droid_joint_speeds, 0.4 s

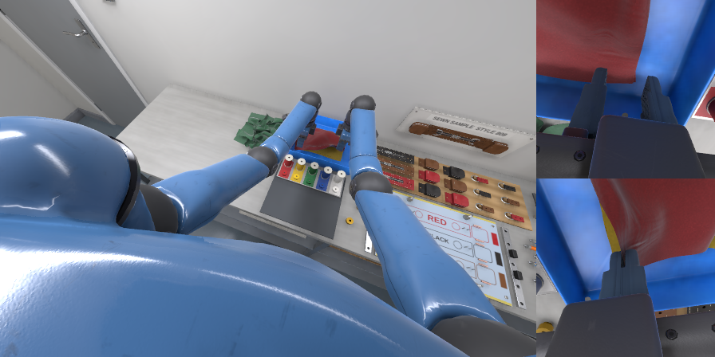R joints -11 51 47 0 -97 -79, 693 -95 900, 0 0 -100, 100 0 0, 2. L joints -13 47 49 0 -96 -77, 677 80 878, 0 0 -100, -100 0 0, 36. Torso joints 657. Base. Camera 91 23 1564, 44 17 -88, 36 -93 0

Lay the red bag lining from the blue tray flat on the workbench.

[-0.05, 0.04, 0.24, 0.00, -0.28, 0.05, 1.00, 0.00, 0.00, 0.00, 0.00, 0.00, 0.00, 0.62, 0.000, 0.000, 0.000, 0.000]
